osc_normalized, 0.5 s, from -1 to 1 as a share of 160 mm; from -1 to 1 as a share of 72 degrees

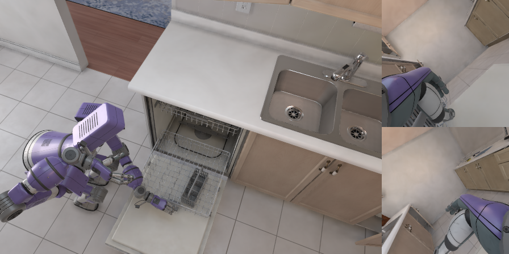R 483 -123 1003, 73 59 -35, 63 -78 0, 96, tips 15 -12 123, 21 106 124, 4 106 125, -13 107 122. L 634 -80 301, 59 -5 -81, -78 22 -58, 36, tips 15 -22 124, 21 -72 125, 5 -72 125, -12 -73 121. Camera 825 -555 2114, -9 53 -84, 97 24 4

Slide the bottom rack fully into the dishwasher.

[0.000, 0.000, 0.000, 0.000, 0.000, 0.000, -1.00, 0.000, 0.000, 0.000, 0.000, 0.000, 0.000, 0.000, 0.000, 0.000, 0.000, 0.000, 0.000, -0.002, 0.017, -0.105, -0.001, -0.004, -0.001, 0.26, 0.000, 0.000, 0.000, 0.000, 0.000, 0.000, 0.000, 0.000, 0.000, 0.000, 0.000, 0.000]
